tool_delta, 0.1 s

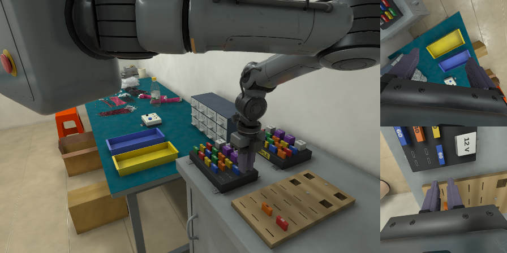R 161 451 627, 0 100 0, 89 0 45, 18. L -253 135 902, 0 100 0, -97 0 24, 94. Base. Camera 550, -1 44 90, 100 3 0

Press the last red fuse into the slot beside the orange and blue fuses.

R447496501500500500500 L500500500500500500500 B500500500
